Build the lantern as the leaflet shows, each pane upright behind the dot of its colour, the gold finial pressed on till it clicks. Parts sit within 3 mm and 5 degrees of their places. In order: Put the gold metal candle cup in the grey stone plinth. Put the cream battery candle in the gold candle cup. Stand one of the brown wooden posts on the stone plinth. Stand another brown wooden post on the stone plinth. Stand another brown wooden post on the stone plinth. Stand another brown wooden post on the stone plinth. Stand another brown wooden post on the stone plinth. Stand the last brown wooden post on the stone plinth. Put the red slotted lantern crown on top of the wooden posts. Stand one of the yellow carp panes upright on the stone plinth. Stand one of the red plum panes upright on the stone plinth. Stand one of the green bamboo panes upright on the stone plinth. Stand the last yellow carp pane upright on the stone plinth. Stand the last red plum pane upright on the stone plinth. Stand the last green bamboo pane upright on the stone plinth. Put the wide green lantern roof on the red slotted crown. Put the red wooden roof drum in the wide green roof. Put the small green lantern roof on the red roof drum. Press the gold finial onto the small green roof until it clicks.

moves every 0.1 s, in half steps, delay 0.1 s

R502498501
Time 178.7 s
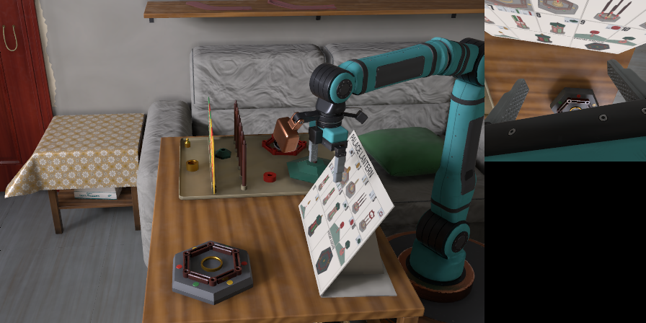C527 R552671565500600500539500408110

E505499
E514497
E520496
E517496
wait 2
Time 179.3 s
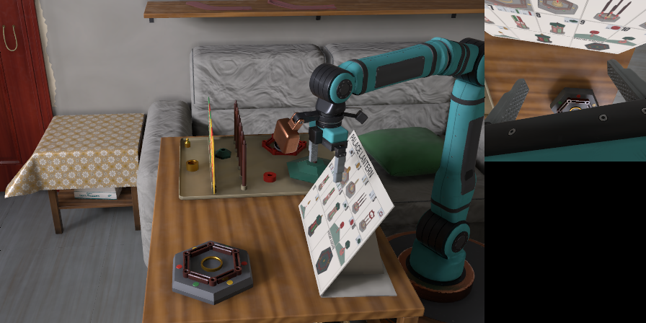C527 R552671565500600500539500408110

hold
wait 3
E502503
E517522
E541550
E564577
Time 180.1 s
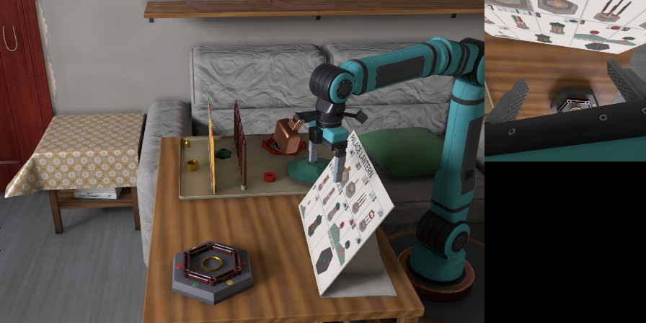C527 R552671565500600500539500408110

E572587
E562574
hold
hold
hold
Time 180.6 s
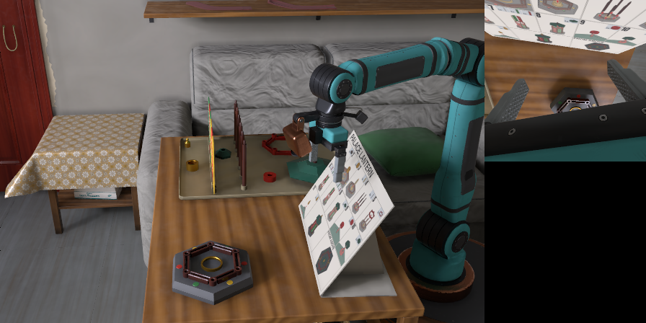C527 R552671565500600500539500408110

hold
hold
hold
hold
R503466503500500500470
R505432504
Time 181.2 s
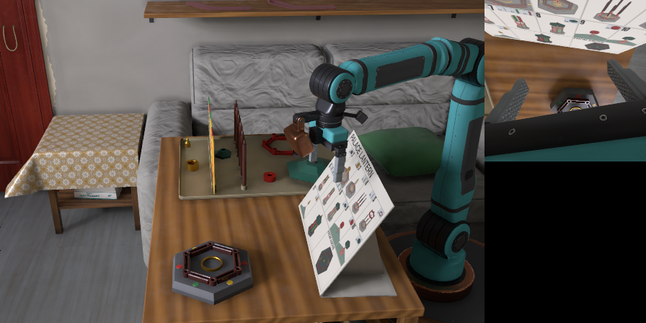C527 R552670565500600500539500408110

R506400507
R506388507
R508382508
R509382510
R512384514
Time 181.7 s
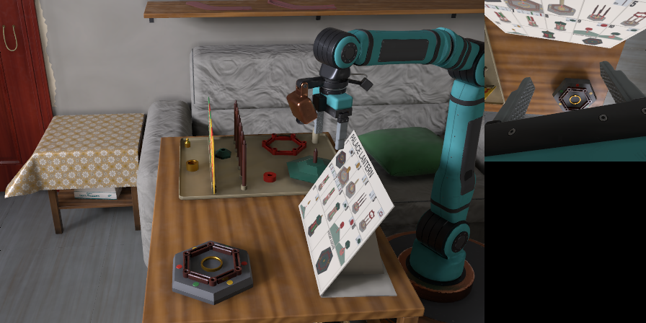C527 R554647566500600500539500408081

R513390516
R514406517
R516424518
R515446515
R512466512
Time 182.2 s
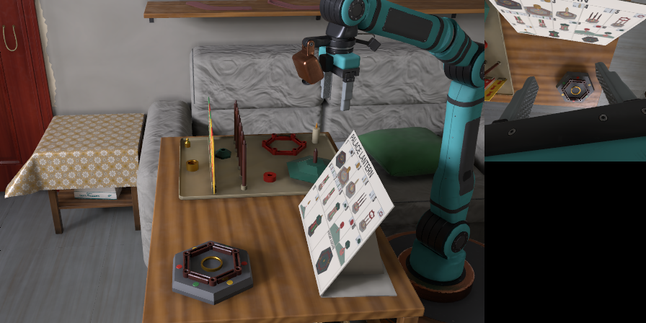C527 R556625570500600500539500408080

R508484508
hold
R502496501
hold
R502498501
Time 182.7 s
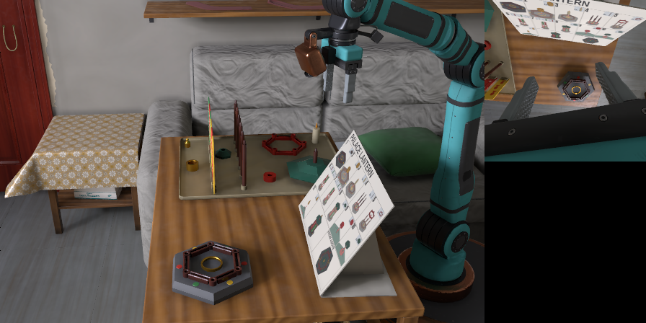C527 R557622571500600500539500408080

hold
hold
R503496503
hold
hold
R504498502
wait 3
R520498474500492500500
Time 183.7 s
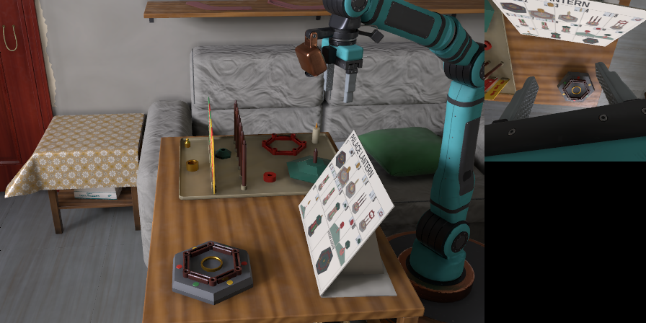C527 R558622571500600500539500408080

R541498446500486500500
R561498420500478500500
R571496412500476500500
R578496410500474500500
R581498411498474499500
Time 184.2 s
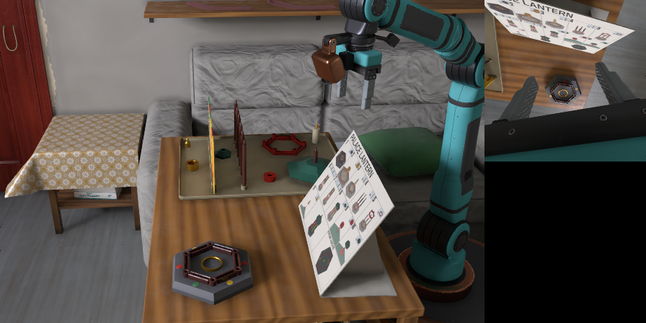C527 R567622558500600501550501413080

R587498415498474499500
R590498419498474499500
R595498421498474499500
R598498426498474499500
R600498431499474499500
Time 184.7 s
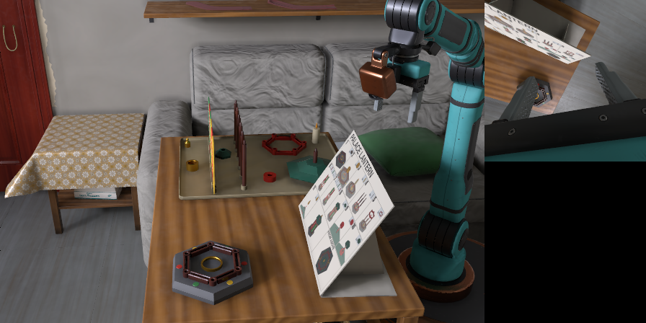C527 R587622538500600501567501426080

R603498436499474499500
R607498441499474499500
R608498445499474498500
R610496452499474498500
R606496456499474498500
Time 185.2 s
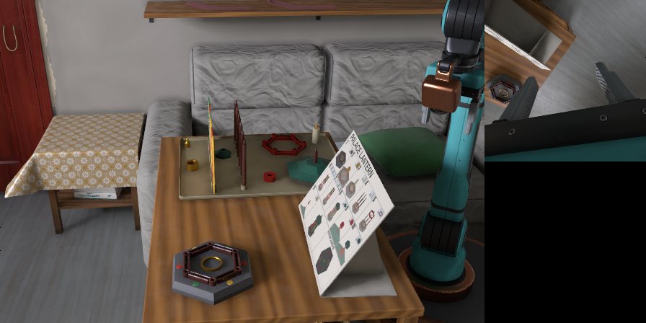C527 R611622522500600501581501442080

R595496466499478498500
R580498474499482498500
R558498484499488498500
R538498492499492498500
R519498497
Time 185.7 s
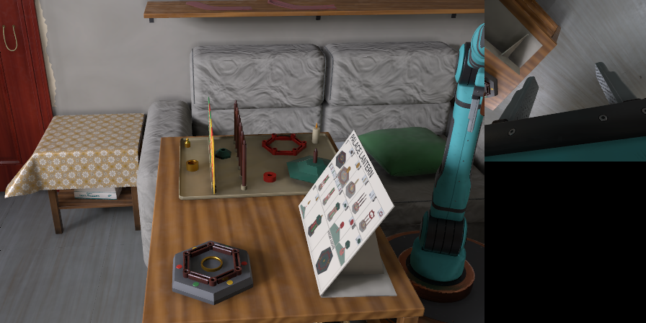C527 R631622514500600501590501456080

hold
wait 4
R500496504
hold
hold
hold
